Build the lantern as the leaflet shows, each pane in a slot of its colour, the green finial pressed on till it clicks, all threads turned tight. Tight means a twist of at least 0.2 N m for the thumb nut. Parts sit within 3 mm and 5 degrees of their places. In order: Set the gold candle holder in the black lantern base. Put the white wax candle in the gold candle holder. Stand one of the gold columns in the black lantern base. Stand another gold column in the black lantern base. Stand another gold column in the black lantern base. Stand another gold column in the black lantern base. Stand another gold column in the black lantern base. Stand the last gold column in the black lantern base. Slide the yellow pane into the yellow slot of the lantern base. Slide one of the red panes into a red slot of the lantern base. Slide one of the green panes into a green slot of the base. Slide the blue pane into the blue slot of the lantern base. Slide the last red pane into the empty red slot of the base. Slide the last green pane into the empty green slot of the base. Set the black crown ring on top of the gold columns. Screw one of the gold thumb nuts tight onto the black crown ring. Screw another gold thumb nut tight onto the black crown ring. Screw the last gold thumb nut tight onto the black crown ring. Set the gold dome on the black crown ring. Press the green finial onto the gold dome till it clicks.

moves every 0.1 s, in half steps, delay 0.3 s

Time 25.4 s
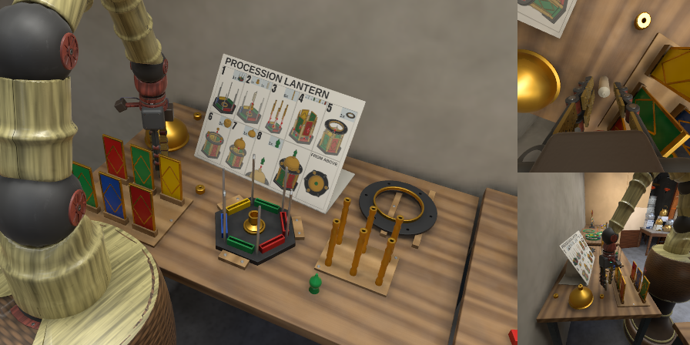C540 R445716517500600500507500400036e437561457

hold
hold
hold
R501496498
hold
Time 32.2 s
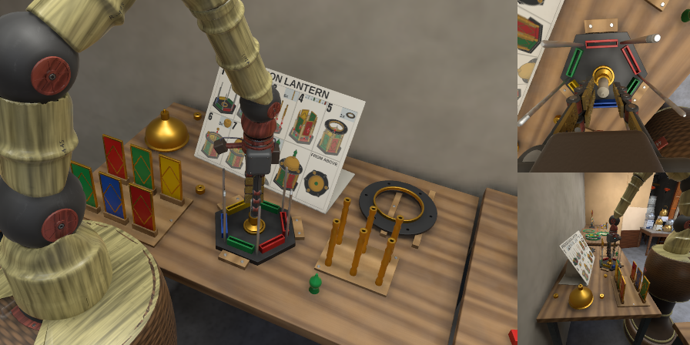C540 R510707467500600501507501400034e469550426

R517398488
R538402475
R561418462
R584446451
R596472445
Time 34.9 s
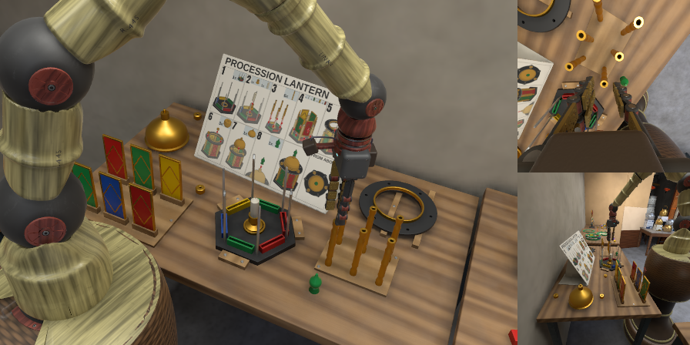C540 R553686441500600501507501400034e481546409

R496540498
R496526498
R496510498
hold
hold
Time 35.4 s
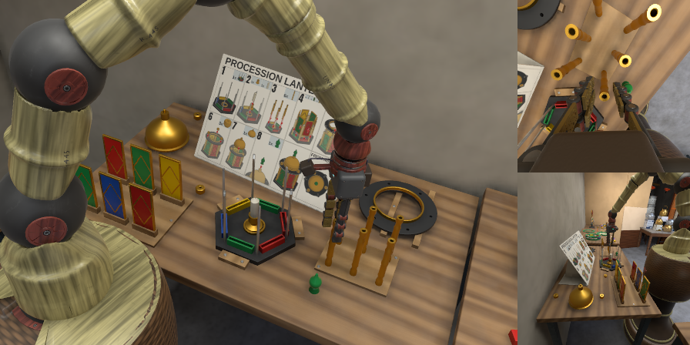C540 R553699441500600500507500400034e488553412

R496498498500500500474
R498498499
hold
hold
hold
hold
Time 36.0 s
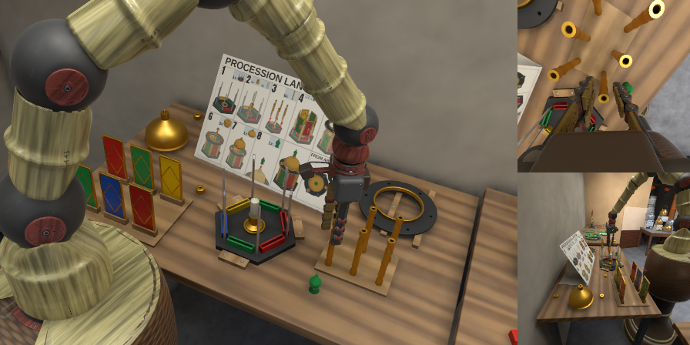C540 R553700441500600500507500400034e489554412

hold
hold
hold
R496496500501500498494
hold
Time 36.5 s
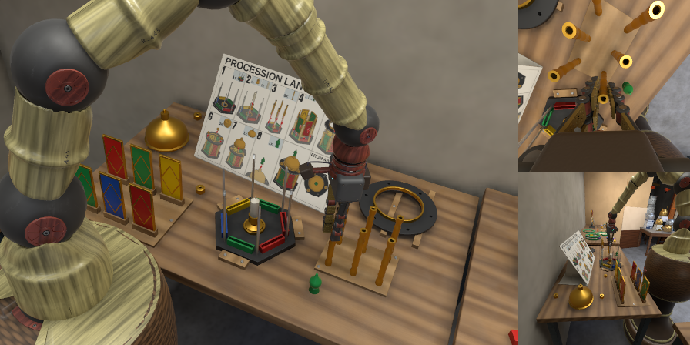C540 R553700441500600500507500400014e489554412

hold
R498496499500500500504
hold
hold
hold
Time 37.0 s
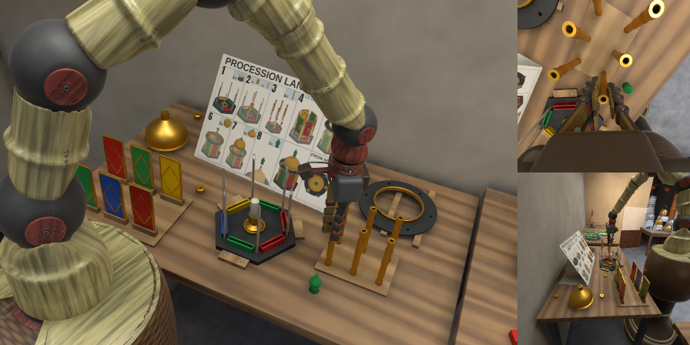C540 R553700441501600500507500400013e488553412

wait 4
R498494499
hold
hold
hold
R497474501
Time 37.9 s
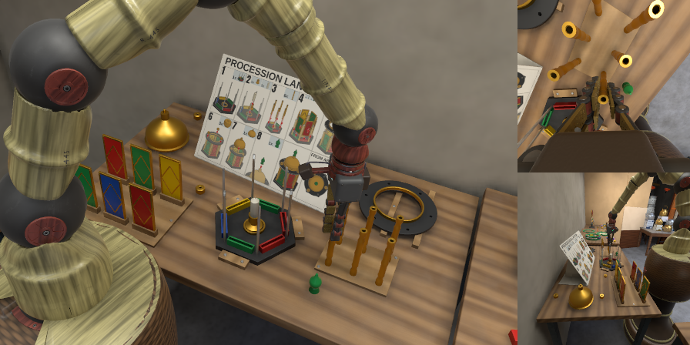C540 R553700441501600500507500400012e488553412

R496448500
R496414500
R490394502
R482380510
R469380514
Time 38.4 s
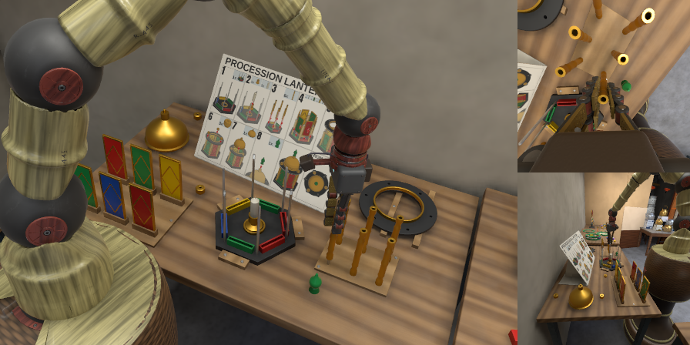C540 R553693441501600500507500400013e485551411

R451388526
R432402537
R414424549
R400446555
R392470558501500503500
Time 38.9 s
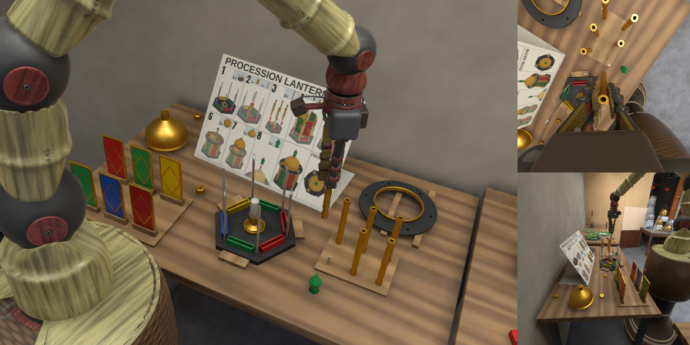C540 R546666444502600501507500400013e468537405

R387488558
R387498558
R389500559
R389502559
R395504555
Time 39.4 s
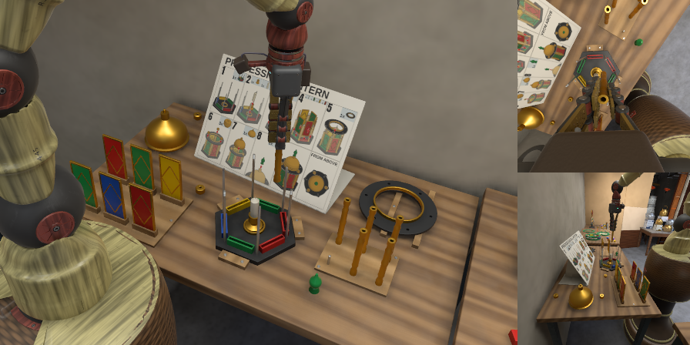C540 R520653459502600500507500400012e449530403

R420510540
R449514525
R475512511
R493504501501500503500
R500498496501500503500
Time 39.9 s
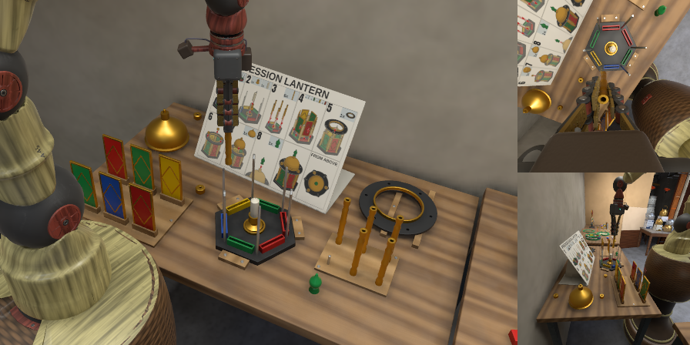C540 R492655475501600500507500400012e441529403

hold
hold
hold
hold
R502498496
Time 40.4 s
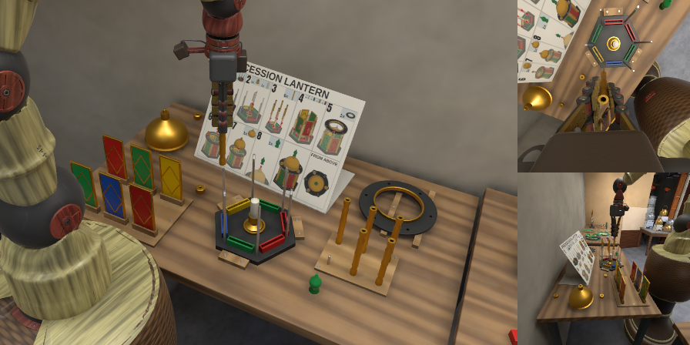C540 R490657476500600501507501400012e441530404

R503498497
hold
R502498496
hold
hold
R499504497
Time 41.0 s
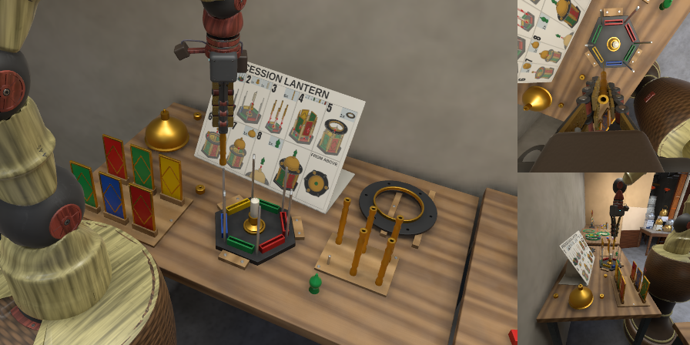C540 R490657476500600501507501400012e441530404

R499512497
R502518496
R502520496501500498500
R502528496
R499540497
R499564497
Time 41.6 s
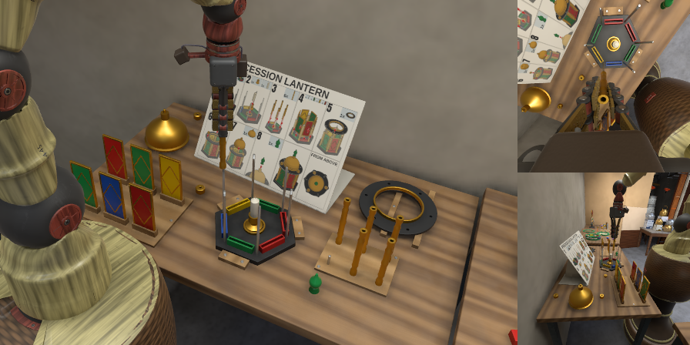C540 R490660476500600501507501400012e442530406

R501586498
R502596496
R500594496
R500586496
R500572496
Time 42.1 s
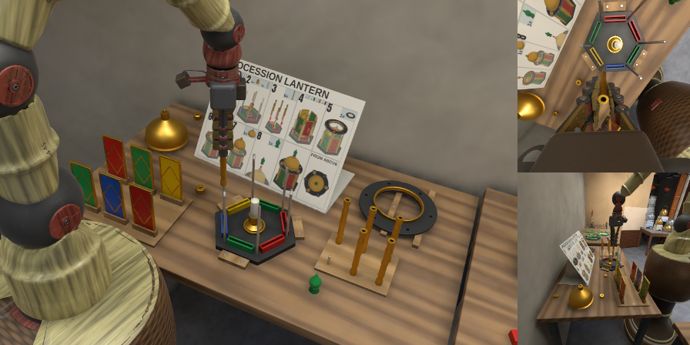C540 R490675476500600500507500400012e447535413

R499548497
R499528497
R500510496
hold
hold
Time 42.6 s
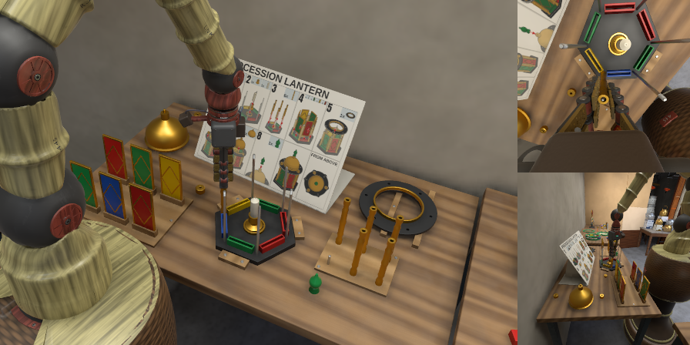C540 R491697476500600500507500400012e455543425

R500496496500500500519
hold
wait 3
R499496497
hold
hold
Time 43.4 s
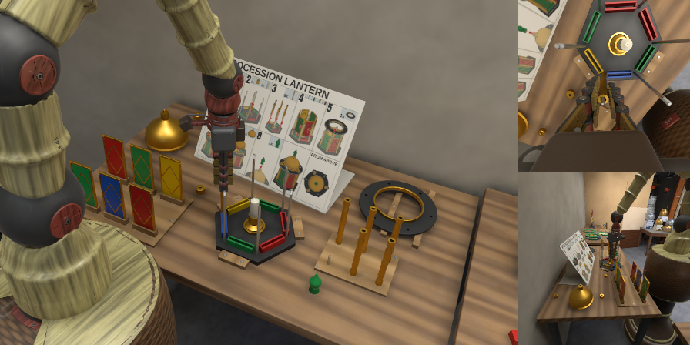C540 R491699476501600501507500400015e456544426

hold
hold
R501468498
R502436496
R509408495
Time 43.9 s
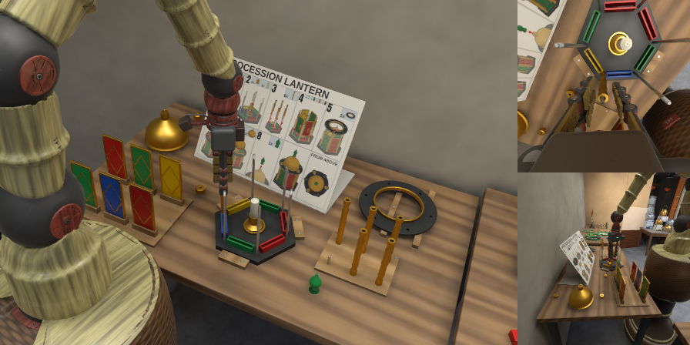C540 R490699476501600501507501400032e456544426

R524398491500500500503
R563422483
R602460474499500502500
R622490470
R623500471
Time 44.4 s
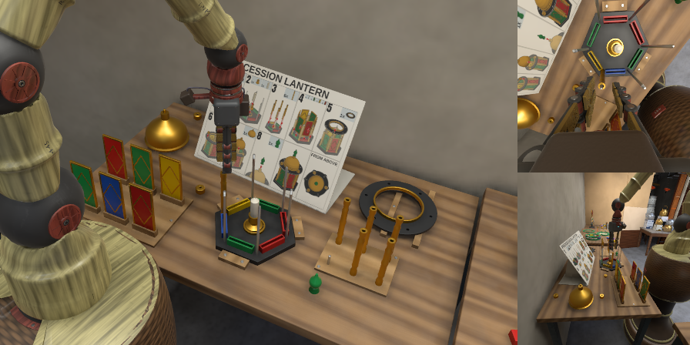C540 R494679475501600501507501400032e450537416

R620502469
R619502467
R618506464
R619510467
R617514470
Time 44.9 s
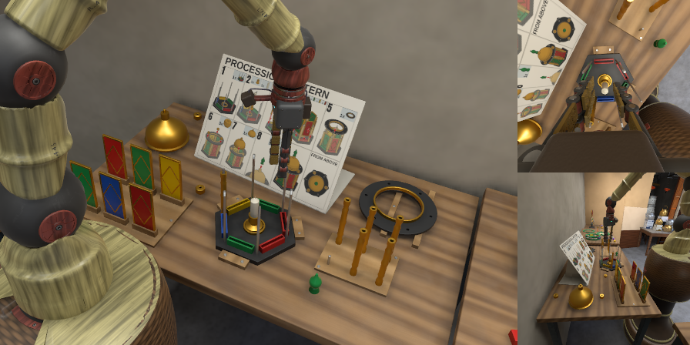C540 R526677467499600501507501400035e463540416

R610520471
R583528478
R551528486
R521516492
hold
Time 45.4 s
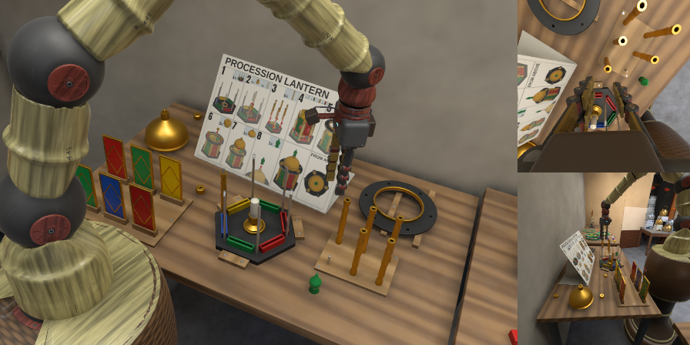C540 R557682459499600501507501400035e482549417

hold
hold
R498500499
R497500501
R497500503
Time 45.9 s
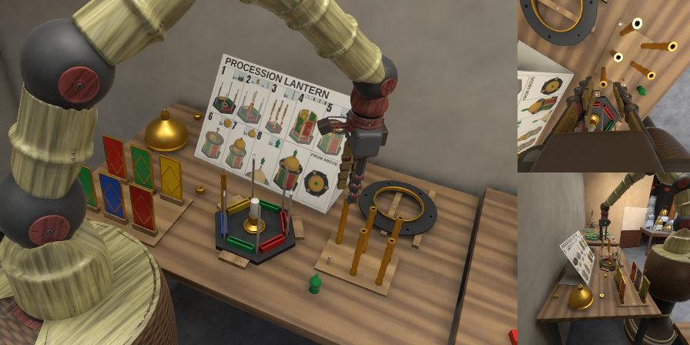C540 R561685458500600501507501400035e487552417

hold
R496496500
hold
hold
R496518498
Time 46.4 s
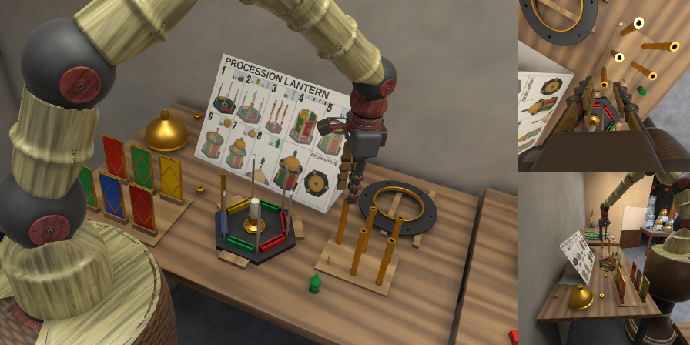C540 R561686458500600501507501400035e488553418

R496540498
R498552499
R498550499
R496542498
R496526498
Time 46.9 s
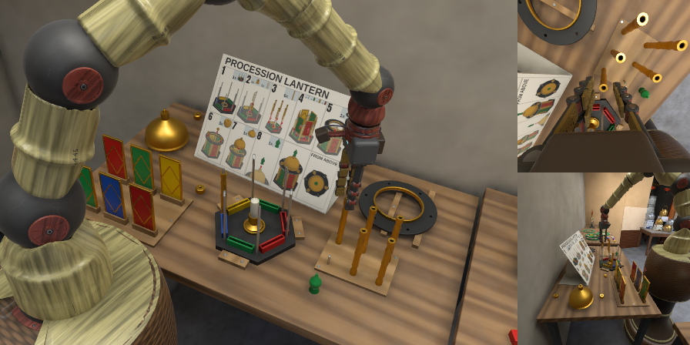C540 R561692458500600501507501400035e489555419

R496510500
hold
hold
R498496499498500499473
R498496499
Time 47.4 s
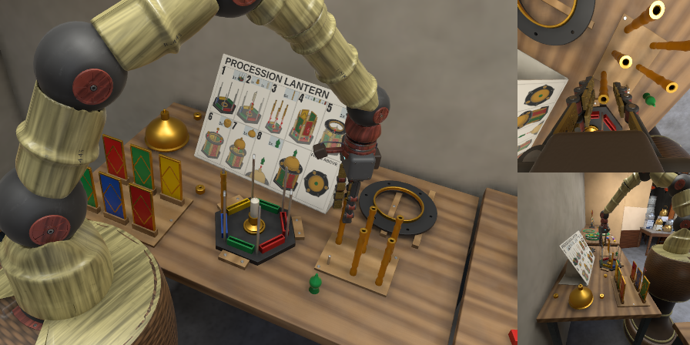C540 R561701458500600501507501400035e493560421

hold
hold
hold
hold
hold
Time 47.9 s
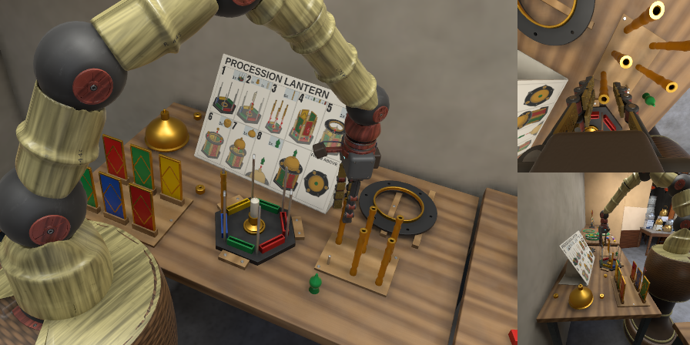C540 R561700458500600500507500400033e493560421

hold
hold
hold
hold
hold
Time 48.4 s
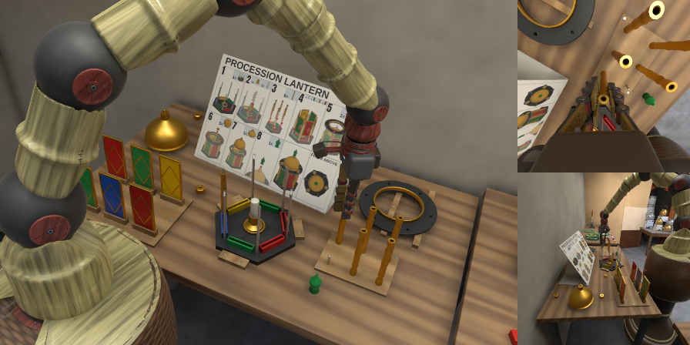C540 R561700458500600500507500400014e493560421

R498496499500500500504
hold
hold
hold
hold
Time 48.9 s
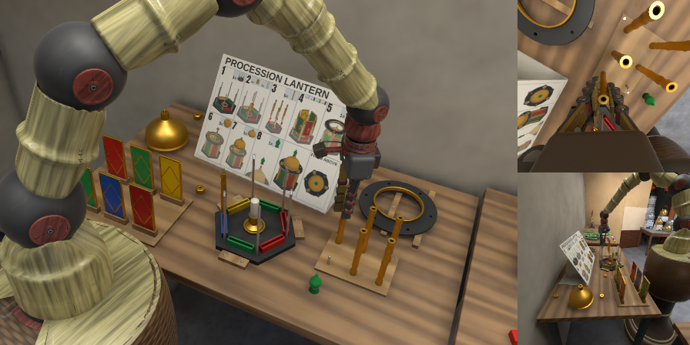C540 R561700458500600500507500400012e493560421

hold
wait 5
R496492500
hold
hold
hold
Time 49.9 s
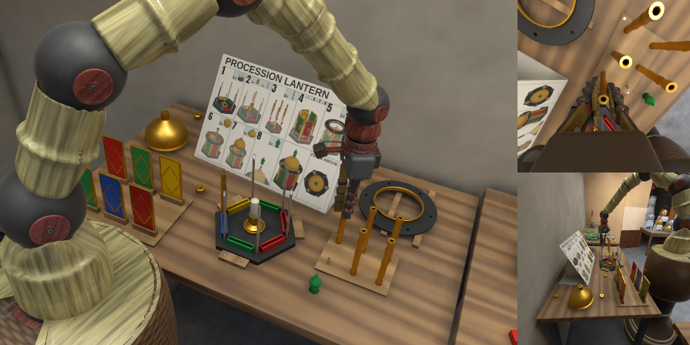C540 R561700458500600500507500400012e493560421

R498474499
R496448498
R496414500
R491394500
R482382501
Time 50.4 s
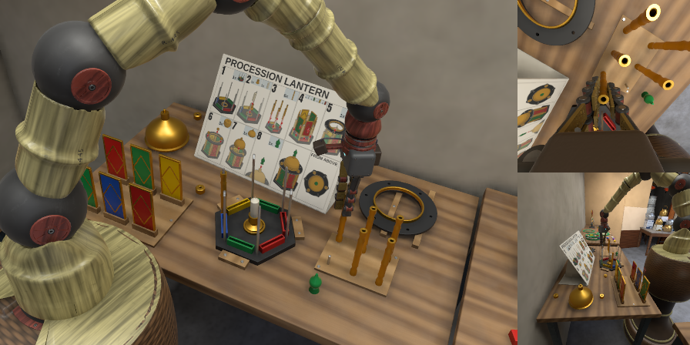C540 R561697458500600500507500400012e492559420

R468382498
R448388498
R427400495
R406422494
R391444494
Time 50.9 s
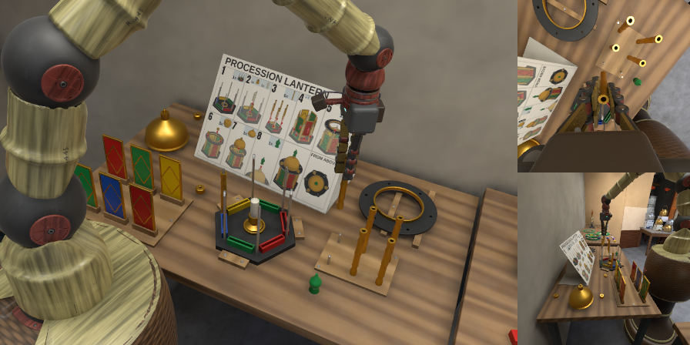C540 R556668458501600500507500400012e479545414

R380466493
R375484493
R375494493
R375498493
R376500492
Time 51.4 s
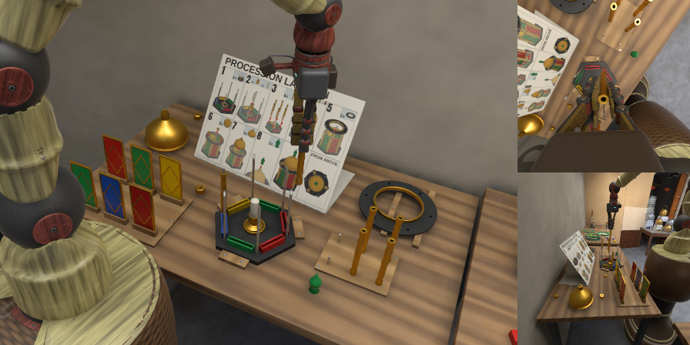C540 R532653457502600500507500400012e456532405

R383502490
R411508492
R445514495
R477512498
hold
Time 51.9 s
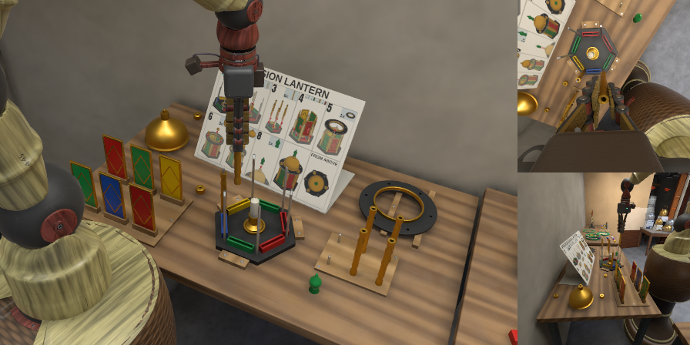C540 R496653455502600500507500400012e436528393

hold
hold
hold
hold
R500498496
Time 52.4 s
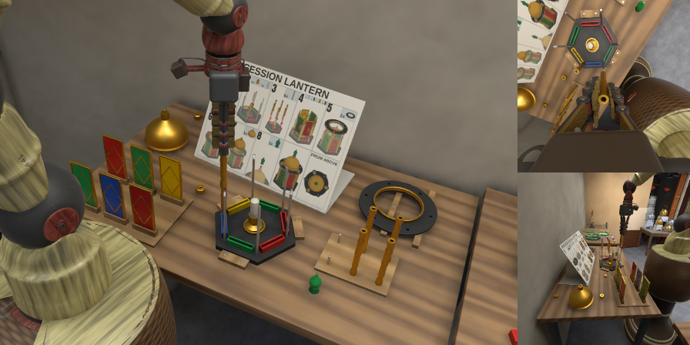C540 R492655455500600500507500400012e433528391

hold
R502498496
hold
hold
hold
R501504498501500498500
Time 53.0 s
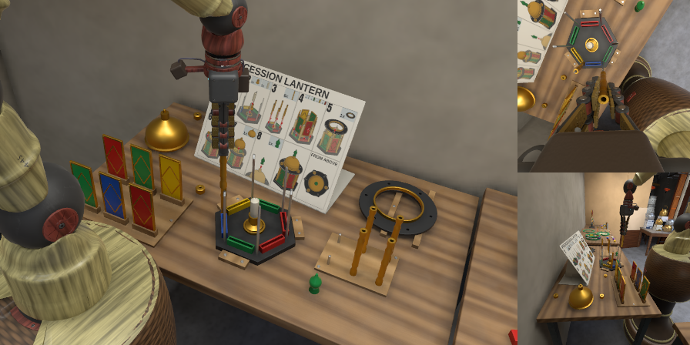C540 R492655455500600500507500400012e433528391

R502512496
R502518496
R501520498
R499530497
R499544497
R499568497
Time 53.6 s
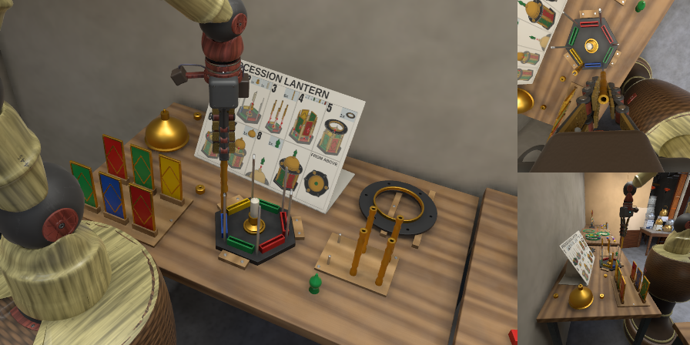C540 R492659455501600500507500400012e434528392

R499588497
R499598497
R500598496
R500590496
R499576497
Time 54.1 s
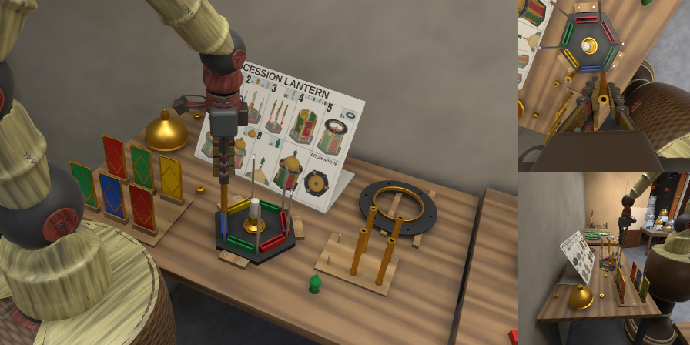C540 R492674455501600500507500400012e442532401

R497552497
R497528497
R497510497
hold
hold
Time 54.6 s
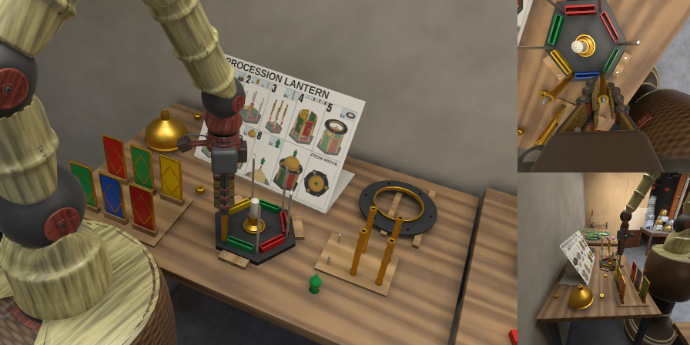C540 R492698455501600500507500400012e453540413

R497496497500500500519
hold
hold
hold
hold
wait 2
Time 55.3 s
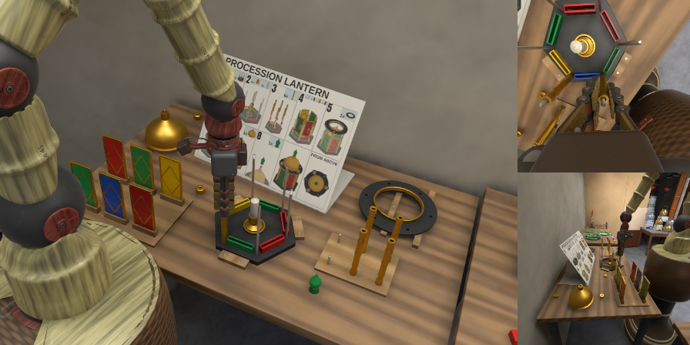C540 R492699455501600500507500400013e454541414

hold
hold
hold
R501466498
R502434496
R511406494
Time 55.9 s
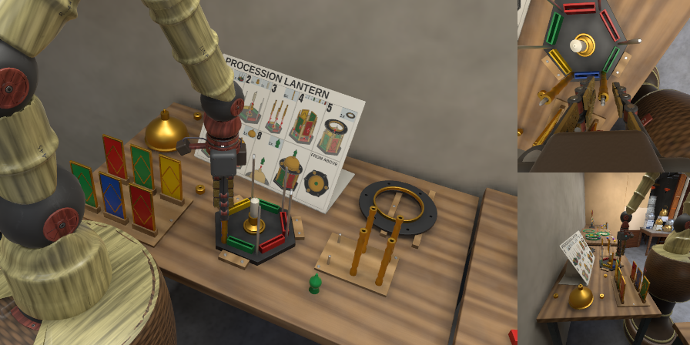C540 R492699455501600500507500400032e454541414

R528400491500500500503
R567428483
R606468471499500502500
R623496466
R626506465
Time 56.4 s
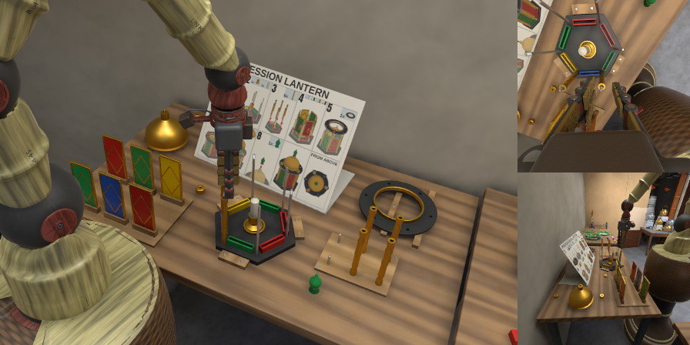C540 R495681454502600501507500400032e446534404

R622510464
R620510463
R620510465
R621510466501500498500
R621514466
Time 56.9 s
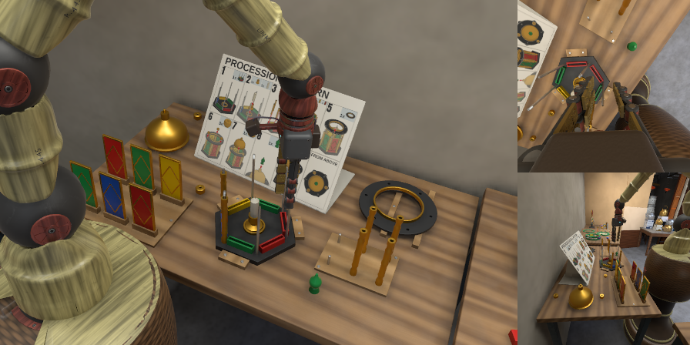C540 R526679446500600500507501400035e461537406

R616516467
R589518475
R558516483
R528508491
hold
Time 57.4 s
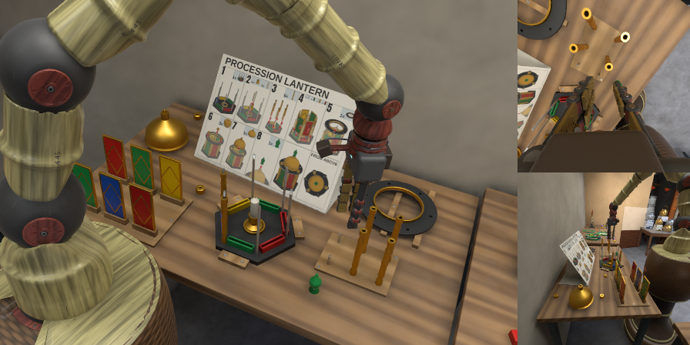C540 R558683437499600501507501400035e483547406

hold
hold
hold
hold
hold
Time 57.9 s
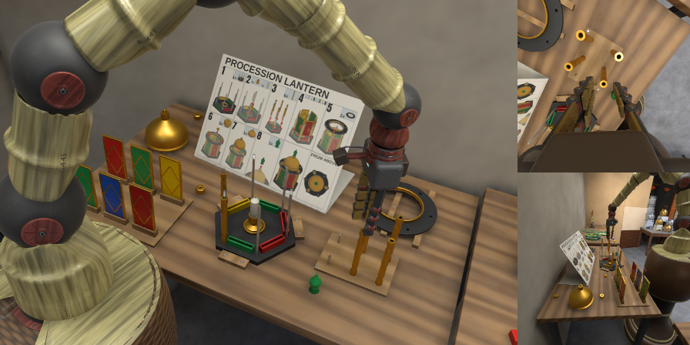C540 R566685434500600501507501400035e489551406

R497496501
hold
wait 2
R496518500
R496540500498502499500
R497554501
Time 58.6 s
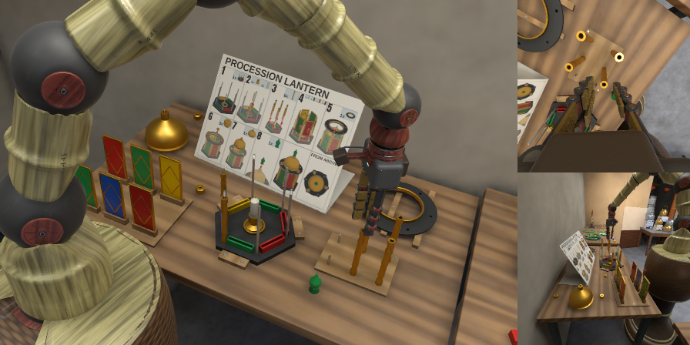C540 R567685434500600501507501400035e489551406

R499554502500500500500
R496542498
R496526498
R496510498
hold
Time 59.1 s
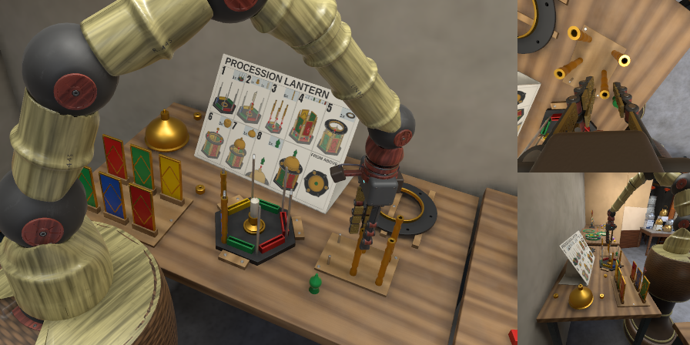C540 R567696435500600500507500400035e494556409

hold
R497496501500500500473
hold
hold
hold
hold
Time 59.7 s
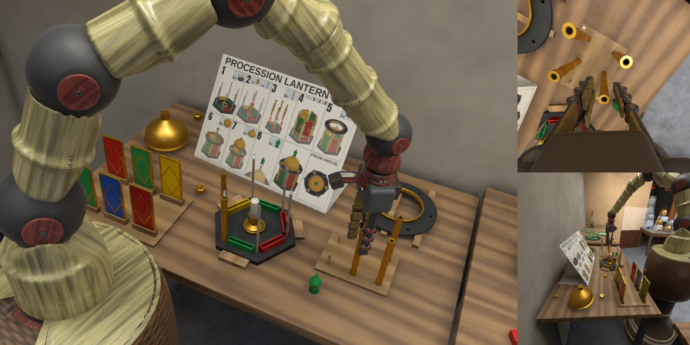C540 R567701435500600500507500400035e496558409

hold
hold
hold
hold
hold
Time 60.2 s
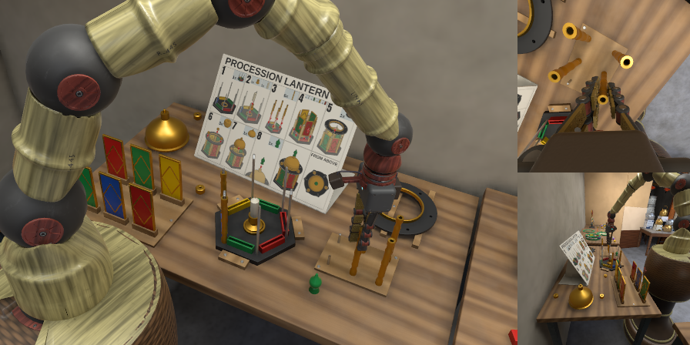C540 R567701435500600500507500400014e496558409

R498496499500500500504
hold
hold
hold
hold
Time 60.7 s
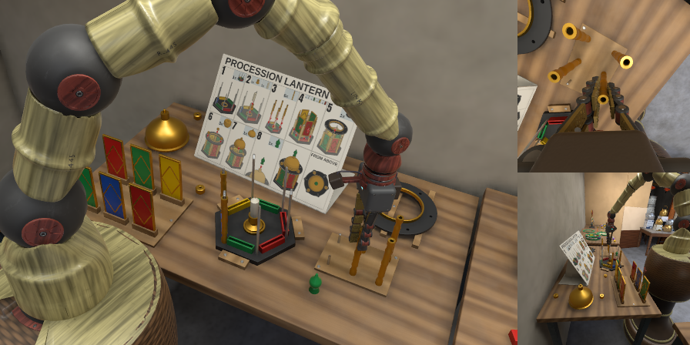C540 R567701435500600500507500400012e496558409

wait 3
R496496500
hold
R496494500
hold
hold
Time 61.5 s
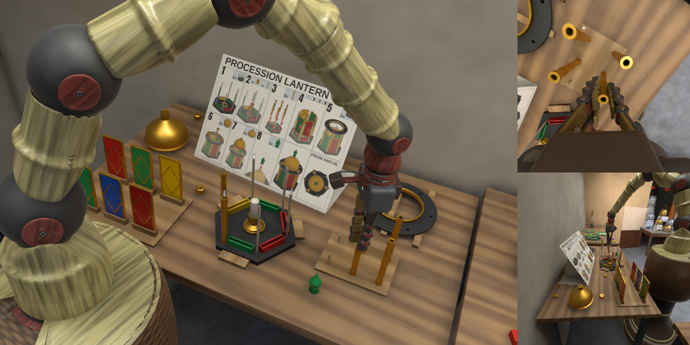C540 R567701435500600500507500400012e496558409

hold
R496476498
R496450500
R488422508
R476408518
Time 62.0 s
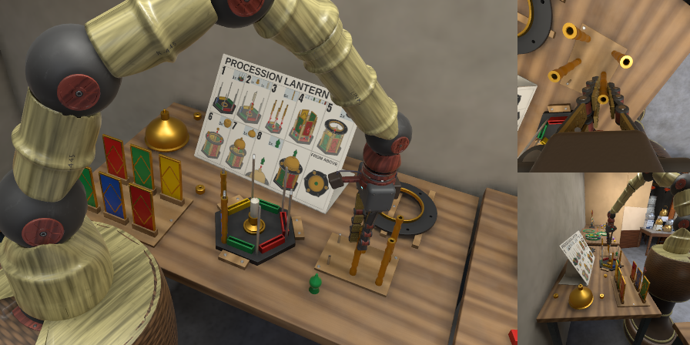C540 R567700435500600500507500400012e495558409

R456408539
R437422557
R424436569500500500500
R418444573
R416450574502500501500
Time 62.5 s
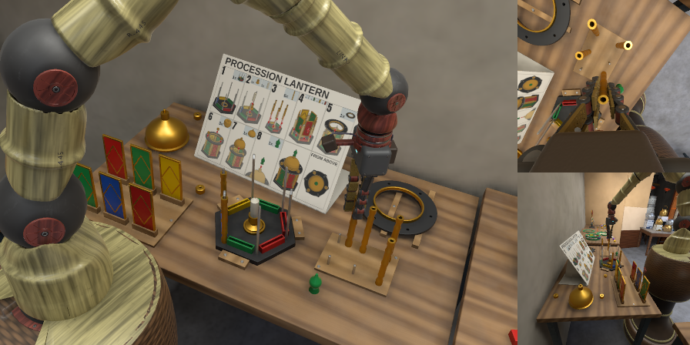C540 R560679441501600500507500400012e484548408

R416454574
R416458574
R413460575
R414460577
R414460577502500501500
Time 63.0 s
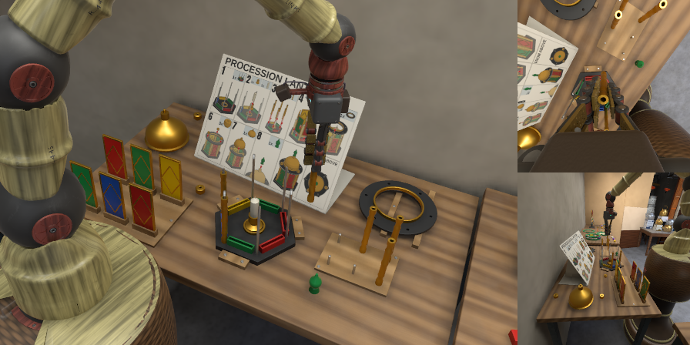C540 R538666461501600500507500400012e467539411

R415462575
R420464569
R441480552
R463496533
R483502514
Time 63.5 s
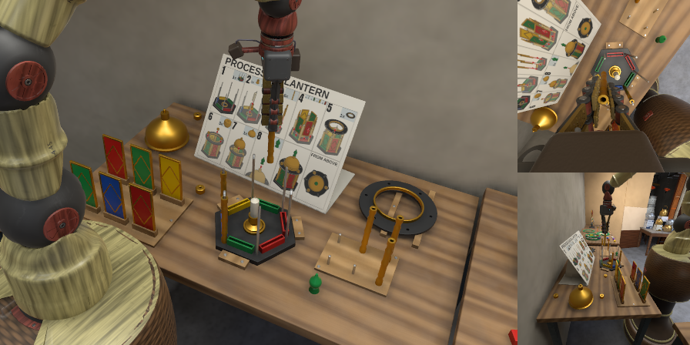C540 R517657480502600500507500400012e454535413

hold
hold
hold
hold
R501498498
